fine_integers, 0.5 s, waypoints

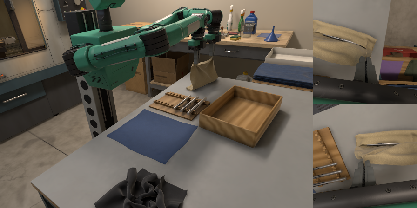R 505 188 172, 0 -1 -100, 24 97 -1, 3. L 545 356 173, 1 -1 -100, 24 97 -1, 2. Base. Camera 858 -877 514, -45 76 -48, 87 48 -6
50524,18818,17183,3716,31166,-189,264,54460,35611,17277,3815,31050,-105,191,0,0,0

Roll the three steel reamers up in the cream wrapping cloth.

50525,18815,17193,3845,31168,-226,435,54460,35616,17276,3815,31080,43,459,-10,22,0
